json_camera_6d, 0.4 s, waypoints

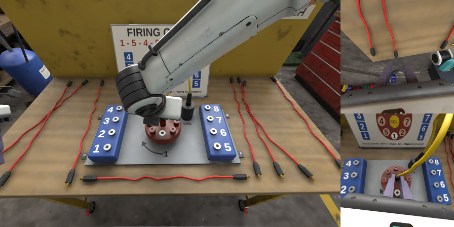R -27 7 471, 8 17 98, 99 13 -10, 17. L -533 140 411, -2 98 17, 100 3 -2, 38. Base. Head 0 50. Camera 488, 0 -64 -77
{"right": {"position": [-0.027, 0.007, 0.471], "rotation": [0.143, -0.977, 0.155, 0.986, 0.129, -0.102], "gripper": 0.017}, "left": {"position": [-0.533, 0.140, 0.411], "rotation": [0.026, -0.173, 0.985, 0.999, 0.027, -0.021], "gripper": 0.038}, "base": [0.000, 0.000, 0.000], "head": [0.000, 0.874]}

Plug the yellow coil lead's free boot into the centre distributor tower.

{"right": {"position": [-0.028, 0.021, 0.483], "rotation": [0.132, -0.975, 0.181, 0.988, 0.115, -0.099], "gripper": 0.000}, "left": {"position": [-0.533, 0.140, 0.412], "rotation": [0.026, -0.171, 0.985, 0.999, 0.027, -0.021], "gripper": 0.038}, "base": [0.000, 0.000, 0.000], "head": [-0.007, 0.864]}
